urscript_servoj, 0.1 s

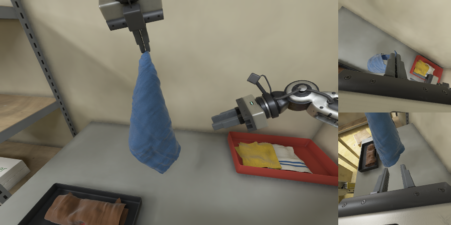R joints 68 69 -64 103 -52 54 -52, 474 -190 254, 26 82 -51, 95 -31 -3, 29. L joints 123 16 -86 76 92 -86 -114, 536 13 463, 57 -14 -81, 1 -98 18, 2. Torso joints 417. Base. Head -6 32. Camera 129 -9 512, 85 -8 -52, -10 -100 0
servoj([1.1809, 1.2091, -1.1240, 1.7987, -0.9087, 0.9362, -0.9108]) # right
rq_move(188) # right
servoj([2.1484, 0.2714, -1.5072, 1.3246, 1.6006, -1.4929, -1.9826]) # left
rq_move(251) # left
set_torso([0.417])
set_base([0.000, 0.000, 0.0000])
set_head([-0.1000, 0.5517])

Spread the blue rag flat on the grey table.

servoj([1.1757, 1.2115, -1.1140, 1.7991, -0.8982, 0.9435, -0.9486]) # right
servoj([2.1557, 0.2698, -1.4981, 1.3222, 1.6005, -1.4965, -2.0332]) # left
rq_move(255) # left
set_base([0.000, 0.000, -0.0001])
